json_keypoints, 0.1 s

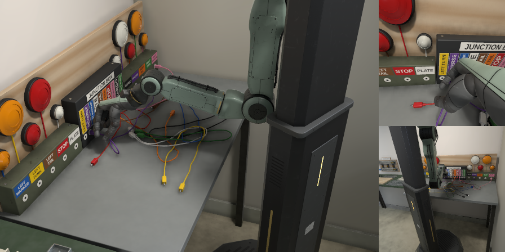R 446 348 70, -6 52 -85, 99 11 0, 10, tips 20 36 148, 21 77 150, 8 52 89, -13 48 80. Base. Camera -670 940 880, 63 -56 -54, -67 -74 -1
{"arm": {"points": [452.7, 286.2, 172.4, 430.9, 346.5, 69.9, 460.6, 349.9, 69.9], "thumb": [19.5, 35.7, 148.2], "index": [20.6, 77.2, 149.8], "middle": [8.3, 52.2, 89.5], "ring": [-13.3, 48.2, 79.8]}, "base": [0.0, 0.0, 0.000]}

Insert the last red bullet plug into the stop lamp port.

{"arm": {"points": [459.1, 292.9, 168.8, 428.5, 348.0, 65.6, 457.1, 356.0, 65.7], "thumb": [19.7, 35.7, 148.1], "index": [20.2, 77.2, 149.8], "middle": [8.3, 52.3, 89.6], "ring": [-13.3, 48.2, 79.9]}}
